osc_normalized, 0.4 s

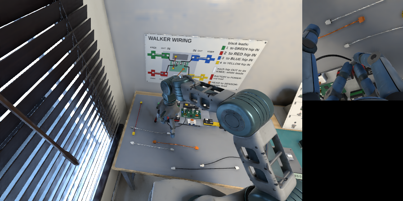R 462 177 147, 0 -1 -100, 90 44 0, 91, tips 0 -94 158, 16 0 160, 0 16 158, -13 0 160. Base. Camera 17 178 806, 65 13 -75, 19 -98 0

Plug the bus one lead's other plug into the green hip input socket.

[0.172, 0.148, -0.021, 0.000, -0.003, -0.516, -0.13, 0.000, 0.000, 0.000, 0.000, 0.000, 0.000, 0.000, 0.000, 0.000, 0.000, 0.000, 0.000, 0.000, 0.000, 0.000]
